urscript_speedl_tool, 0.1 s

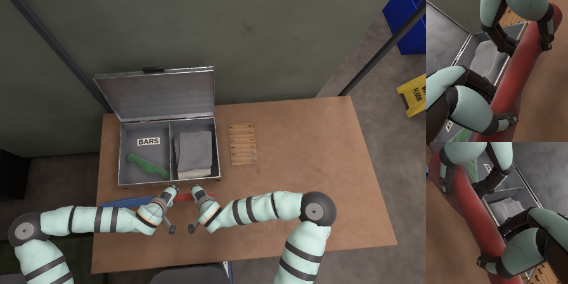R -50 933 123, 0 100 0, -44 0 90, 21, tips 16 24 104, 17 60 106, 2 54 105. L -145 934 119, 0 100 0, -37 0 -93, 19, tips 18 -24 104, 16 -58 106, 3 -53 105. Base. Camera 1891, 0 94 35, 100 0 0

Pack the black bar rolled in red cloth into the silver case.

speedl(in_tool([-0.003, -0.006, -0.049, 0.00, 0.00, 0.00]), a=5) # right
rq_move(236) # right
set_thumb([0.000, 0.000, 0.000]) # right
set_index([0.000, 0.000, 0.000]) # right
set_middle([0.000, 0.000, 0.000]) # right
speedl(in_tool([0.006, 0.003, -0.041, 0.00, 0.00, 0.00]), a=5) # left
rq_move(241) # left
set_thumb([0.000, 0.000, 0.000]) # left
set_index([0.000, 0.000, 0.000]) # left
set_middle([0.000, 0.000, 0.000]) # left
set_base([0.000, 0.000, 0.00])
